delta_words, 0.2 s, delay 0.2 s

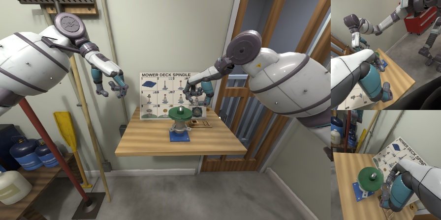R 136 206 455, -2 100 3, -66 -4 75, 15, tips 25 33 134, 26 81 136, 9 56 81. L -210 162 420, 0 100 1, -97 0 23, 24, tips 24 -28 133, 25 -89 135, 9 -54 93. Camera 381, 0 47 88, 100 0 0

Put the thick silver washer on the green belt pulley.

R left 63 near 8 tipnear 1 ccw 6 close 15t499502498i501494497m500500500 L right 0 open 1t500500500i500500500m500500500
